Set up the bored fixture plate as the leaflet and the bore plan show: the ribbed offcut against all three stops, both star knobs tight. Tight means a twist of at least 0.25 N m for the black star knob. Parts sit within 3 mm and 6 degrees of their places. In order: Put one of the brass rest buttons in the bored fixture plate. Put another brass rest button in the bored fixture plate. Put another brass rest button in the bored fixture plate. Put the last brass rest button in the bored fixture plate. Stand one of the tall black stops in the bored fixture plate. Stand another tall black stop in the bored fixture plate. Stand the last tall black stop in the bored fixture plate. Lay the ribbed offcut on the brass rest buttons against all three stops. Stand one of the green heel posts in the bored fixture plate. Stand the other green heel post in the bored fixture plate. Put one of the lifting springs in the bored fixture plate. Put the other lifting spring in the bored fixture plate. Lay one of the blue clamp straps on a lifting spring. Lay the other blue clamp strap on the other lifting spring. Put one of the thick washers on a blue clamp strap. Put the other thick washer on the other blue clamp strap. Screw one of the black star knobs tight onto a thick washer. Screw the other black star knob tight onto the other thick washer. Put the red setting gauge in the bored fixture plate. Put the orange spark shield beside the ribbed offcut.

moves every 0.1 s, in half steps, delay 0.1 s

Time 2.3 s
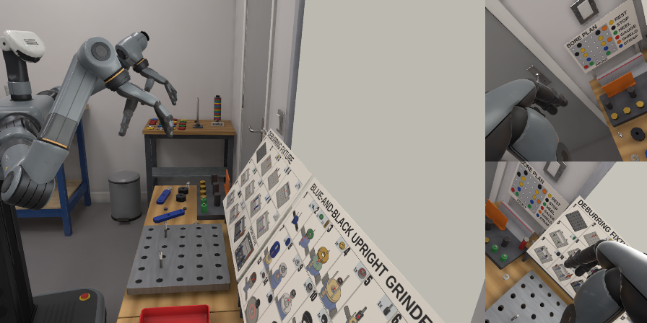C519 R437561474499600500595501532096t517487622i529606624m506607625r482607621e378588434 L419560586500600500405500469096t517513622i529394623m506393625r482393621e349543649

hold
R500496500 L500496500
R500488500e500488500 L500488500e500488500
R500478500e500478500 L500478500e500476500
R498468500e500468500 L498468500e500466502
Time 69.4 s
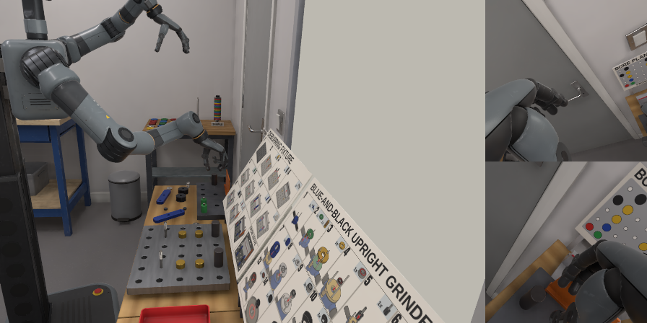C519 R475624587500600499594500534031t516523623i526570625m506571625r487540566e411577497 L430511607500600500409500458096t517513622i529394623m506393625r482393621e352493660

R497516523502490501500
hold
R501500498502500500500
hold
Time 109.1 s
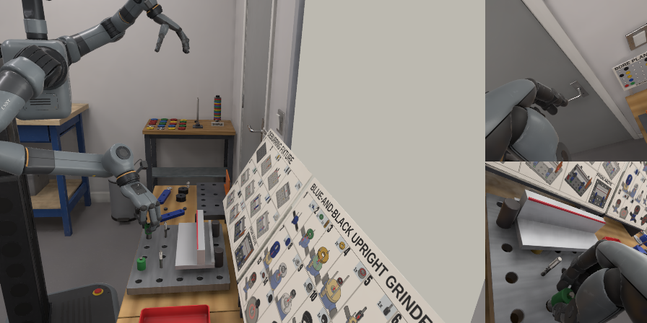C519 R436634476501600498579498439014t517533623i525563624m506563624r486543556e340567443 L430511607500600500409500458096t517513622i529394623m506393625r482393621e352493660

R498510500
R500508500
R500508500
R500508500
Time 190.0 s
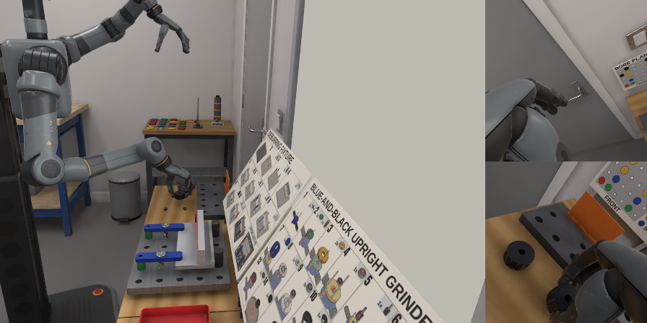C519 R445640551500600500593500536031t517522623i526569624m506570624r487541560e362593474 L430511607500600499409500458096t517513622i529394623m506393625r482393621e352493660

R509468385500506500500e474458426
R510466382500508500500e474452426
R511464384500508500500r500501499
R511464384498508500500
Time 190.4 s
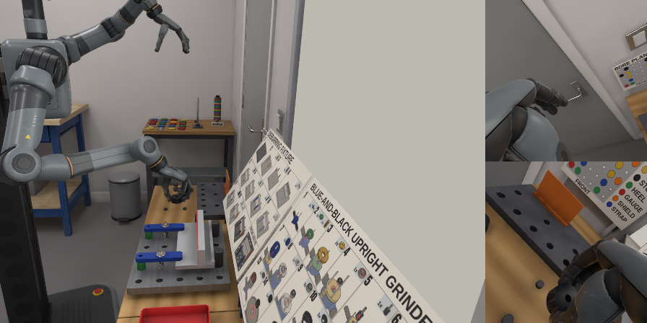C519 R447632523500600501595499530031t517522623i526569624m506570624r487542557e354581455 L430511607500600500409500458096t517513622i529394623m506393625r482393621e352493660

R510466382498508500500
R508468383500508500500
R510472380500508500500
R510478380498508500500
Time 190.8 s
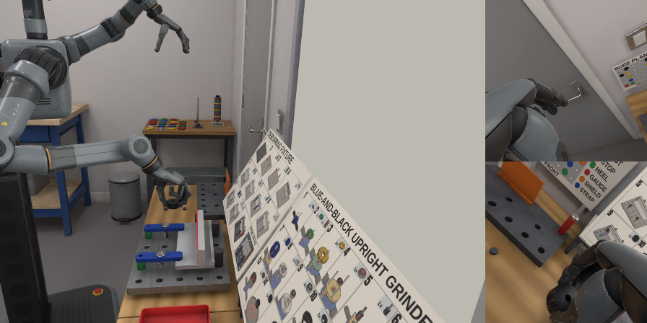C519 R449626501500600500597500526031t517522623i526569624m506570624r486542557e348572446 L430511607500600499409500458096t517513622i529394623m506393625r482393621e352493660

R510482380498508500500
R510486380500508500500
R509488378500510498500
R511490376498510499500
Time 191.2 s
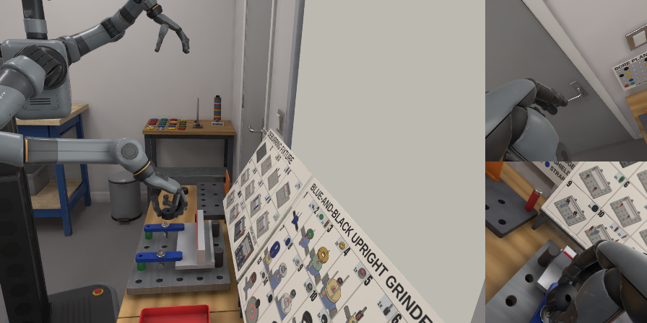C519 R451622475500600501598500520031t517522623i526569624m506570624r486542557e343561439 L430511607500600500409500458096t517513622i529394623m506393625r482393621e352493660

R508496383498508500500
R509500393498506500500
R507508412498506500500
R506520439
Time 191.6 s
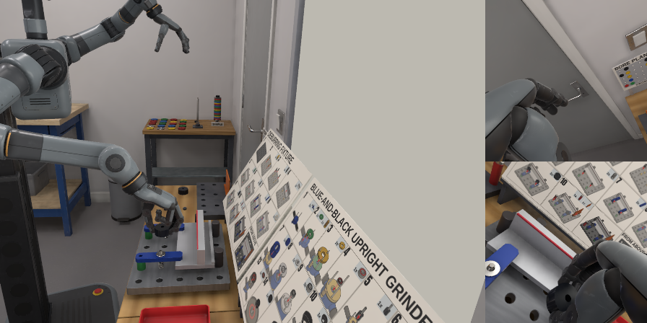C519 R452621449500600500599500514031t517522623i526569624m506570624r486542557e342552435 L430510607500600500409500458096t517513622i529394623m506393625r482393621e352493660

R504518466
R501508487500502498500
hold
R498500500
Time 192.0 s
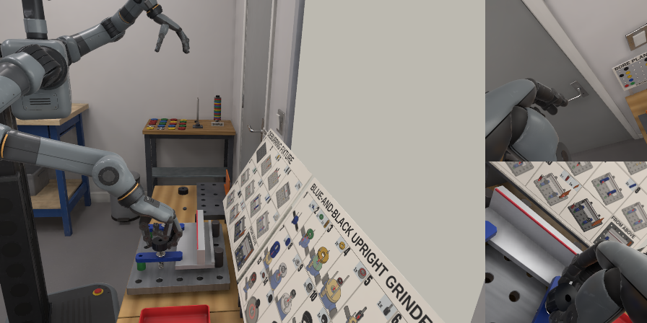C519 R453625441500600500599500512031t517522623i526569624m506570624r486542557e343551435 L430511607500600500409500458096t517513622i529394623m506393625r482393621e352493660

hold
R498502500
R499506502
R499510502
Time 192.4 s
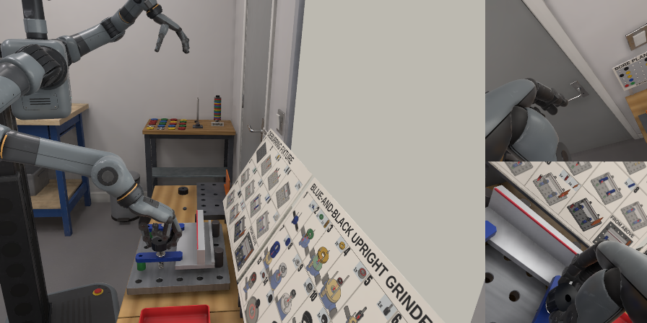C519 R453625441501600500599499512031t517522623i526569624m506570624r486542557e343552435 L430511607500600500409500458096t517513622i529394623m506393625r482393621e352493660

R500510500
R500510498
R500510500
R500508500
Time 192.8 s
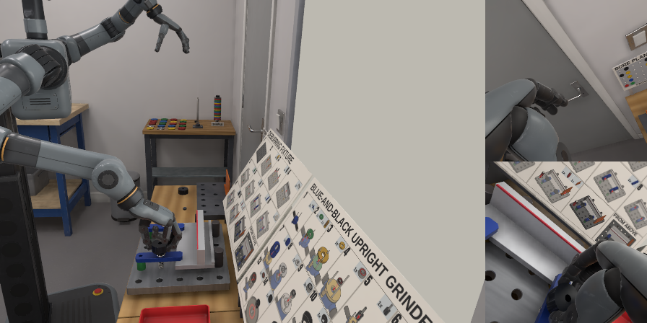C519 R453627441501600500599499512031t517522623i526569624m506570624r486542557e343553435 L430511607500600500409500458096t517513622i529394623m506393625r482393621e352493660

hold
hold
hold
R499500502500514500500
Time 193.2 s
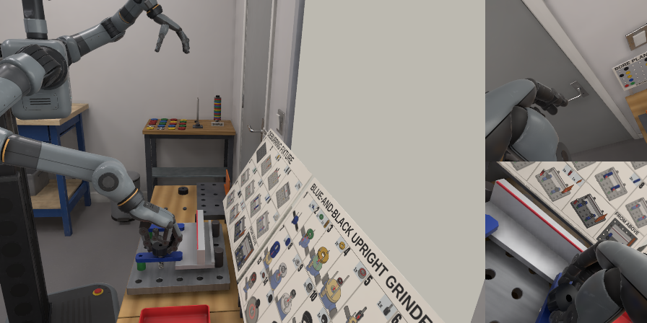C519 R453628441501600500599499512031t517523623i526569624m506570624r486542557e343553436 L430511607500600500409500458096t517513622i529394623m506393625r482393621e352493660

R499500502500534500500
R499500502500562500500
R499500502500586500500
R500500502500600498500e509602580
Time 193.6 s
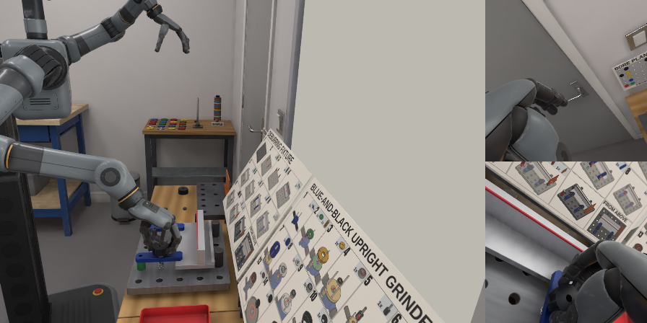C519 R454628441500600500598500479031t516523623i526569624m506571624r486542557e340569446 L430511607500600500409500458096t517513622i529394623m506393625r482393621e352493660

R500500502498602499500
R500500500498600499500
R500500500500594500500e563558563
R498500500500560500500
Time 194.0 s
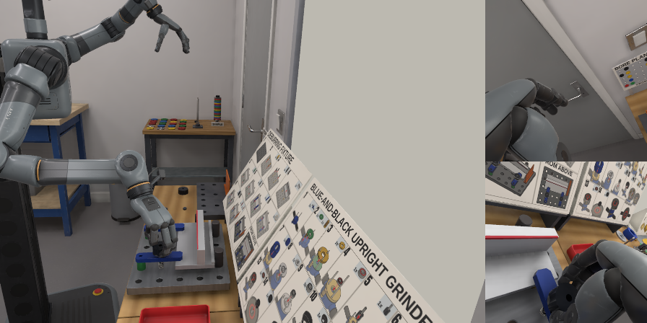C519 R454628441501600499565499424031t516523623i526570624m506571625r486542557e346583458 L430511607500600500409500458096t517513622i529394623m506393625r482393621e352493660

hold
hold
hold
R498498500t501506499i500496500m500496499
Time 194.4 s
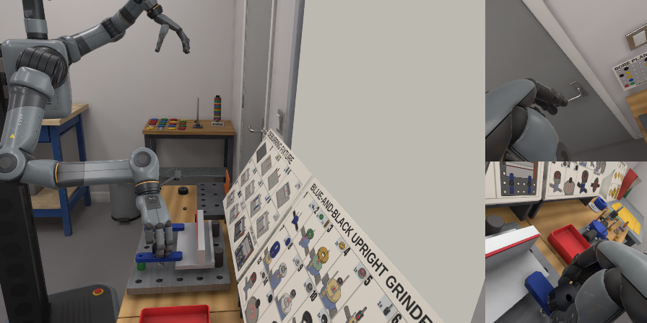C519 R454628440500600499543499410031t516523623i526570624m506571625r486542557e352587462 L430511607500600500409500458096t517513622i529394623m506393625r482393621e352493660

Rt499500500i500499500m500499500
R502496491500498500500t500499500i500501500m500501500
R508496484500494500500t500498500i500502500m500502500
R527496491498494500500t500499500i500503500m500503500
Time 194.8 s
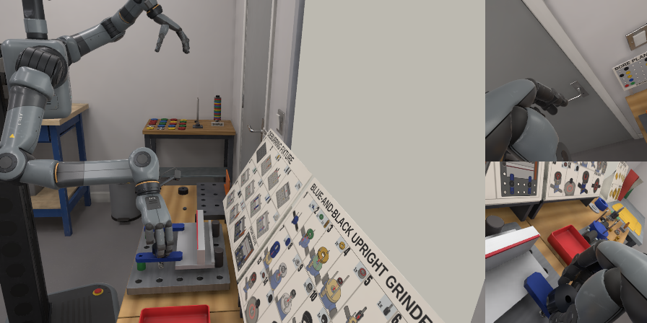C519 R455628440500600499544499410035t516519623i526570624m506571625r486542557e352586462 L430511607500600500409500458096t517513622i529394623m506393625r482393621e352493660

R539498507500494500500m500503500
R523498536500492500500t501505499
R492502549500492500500t501504499
R464500521500492500500t500501500i500501500m500501500r500499504e460496495
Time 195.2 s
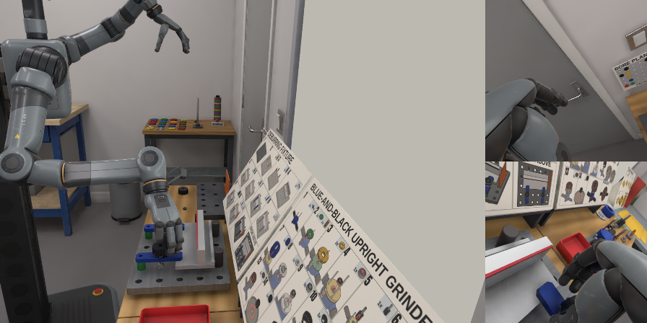C519 R459627444500600499549499413038t516519623i526573625m506574625r486542557e356587462 L430511607500600500409500458096t517513622i529394623m506393625r482393621e352493660

R448498482500492500500t500499501r500499505e444484483
R436500464500492502500i500501500m500494499r500499505e434480483
R440500465500494500500m500490498e437482487
R476502461500494500500i499492499m500492498
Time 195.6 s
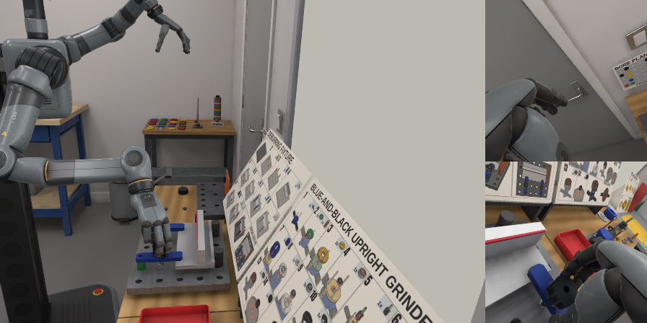C519 R450627441500600499554499416045t516519624i527583625m506577625r487541562e346584460 L430511607500600500409499458096t517513622i529394623m506393625r482393621e352493660

R523500461500492500500i499490499m500498499
R545498489500492502500i500497500m500501501r500499502
R544500520500494502500i500500501m500502501r500499503
R545502532500494500500
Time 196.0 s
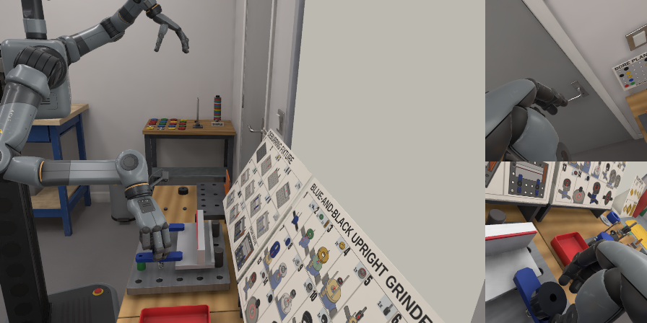C519 R453628436499600499559500419041t514517624i526573624m506574625r487540563e347583457 L430510607500600500409500458096t517513622i529394623m506393625r482393621e352493660

R543500533500492498500t504504500i500501500
R517498543500492498500t505508500
R481500548500492500500e476500504
R460502514500492500500t501501500i500501500r500500501
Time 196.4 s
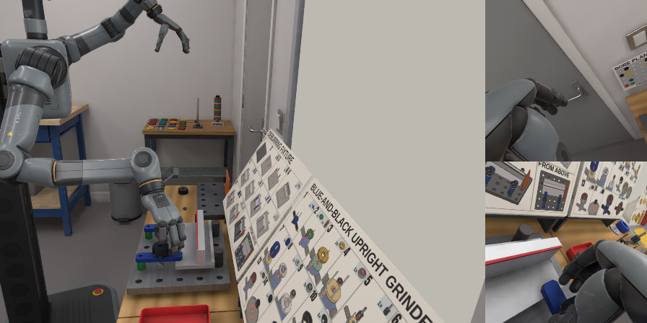C519 R458628446500600499564499423039t518519624i526574625m506575625r487540565e350584459 L430511607500600500409500458096t517513622i529394623m506393625r482393621e352493660

R454498472500492500500t499499500
R443502452500494502500
R445502454500494500500m500490498 L495498497
R481502455500496500500i499493500m500491498
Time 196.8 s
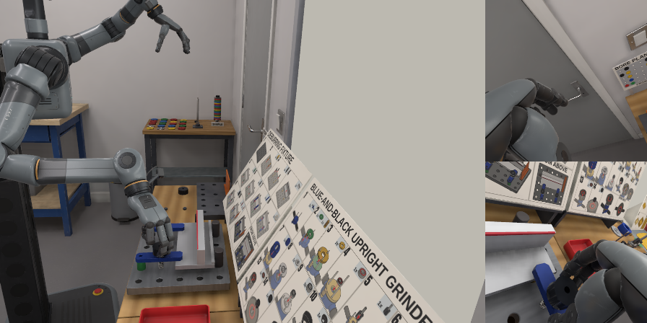C519 R450627440501600499568499427045t517519624i527583625m506578625r487540566e343581457 L430511607500600500409499458096t517513622i529394623m506393625r482393621e352493660

R526500465500494502500i499490499m500498499
R547500497500492502500i500496499m500501500
R542502529500492500500i500500499e534502496 L507502502
R539500540500492500500i500502501e531504499
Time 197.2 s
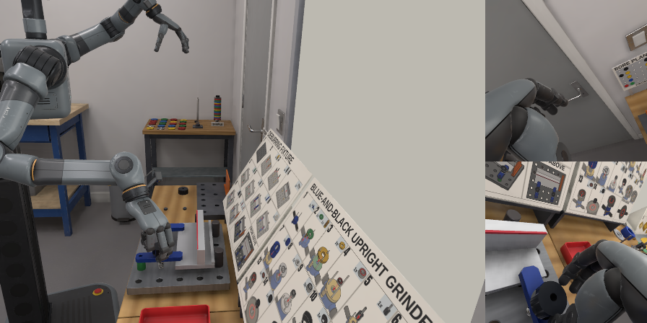C519 R454628436500600499572500430041t515516624i526573624m506574624r487540566e344580454 L430510606500600500409500458096t517513622i529394623m506393625r482393621e352493660

R537496540500494498500t504504500i500502501e532506503
R509498545500494498500t504507499
R474502544500492500500
R459502508500492500500t500501500
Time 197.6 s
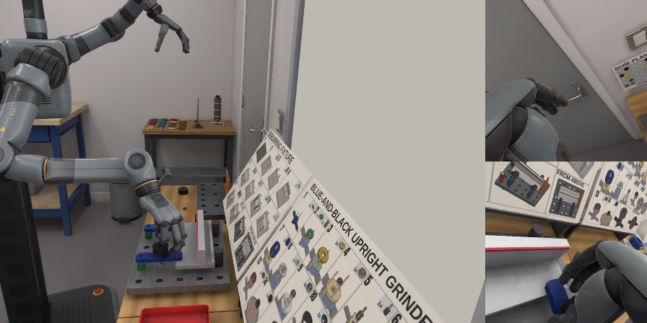C519 R458628446500600499576499435040t517519623i526575625m506575624r487540566e349581455 L430511607500600500409500458096t517513622i529394623m506393625r482393621e352493660

R460498464500492500500r500500501
R453500444500494502500
R451502444500494502500m500490499
R488502451500494500500i499494499m500492499 L495498497
